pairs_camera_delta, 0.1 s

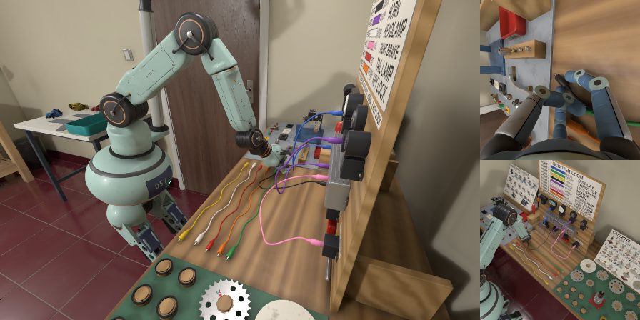R 194 25 911, 65 39 65, -55 83 5, 28, tips 0 29 102, 15 9 147, -16 10 146. Base. Camera 1305, -4 -88 -48

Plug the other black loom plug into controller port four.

position x=+0 y=+6 z=+4 rotation rx=-0.1 ry=-0.3 rz=+0.4 grip=+2 thumb thumb_x=+0 thumb_y=+0 thumb_z=+0 index index_x=+3 index_y=+2 index_z=-2 middle middle_x=+0 middle_y=+0 middle_z=+1 | base forward=+0 left=+0 turn_left=+0.0
